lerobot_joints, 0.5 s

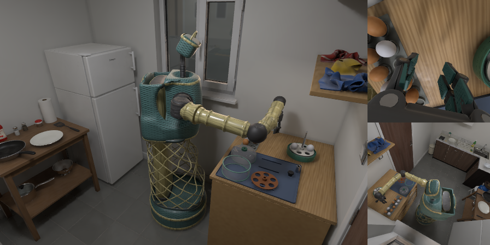R joints 85 26 96 95 86 94 36, 758 19 110, -1 1 -100, 55 -84 -1, 54. Torso joints 661. Base. Camera 319 -1563 956, -15 87 -47, 99 17 0
{"j1.pos": 85.1, "j2.pos": 25.8, "j3.pos": 95.7, "j4.pos": 95.0, "j5.pos": 86.5, "j6.pos": 93.8, "j7.pos": 35.7, "grip.pos": 48, "t1.pos": 660.9, "forward.pos": 0.0, "left.pos": 0.0, "turn_left.pos": 0.0}

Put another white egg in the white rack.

{"j1.pos": 84.2, "j2.pos": 21.9, "j3.pos": 96.0, "j4.pos": 97.7, "j5.pos": 85.2, "j6.pos": 94.0, "j7.pos": 94.2, "grip.pos": 43, "t1.pos": 660.3, "forward.pos": 0.0, "left.pos": 0.0, "turn_left.pos": 0.0}
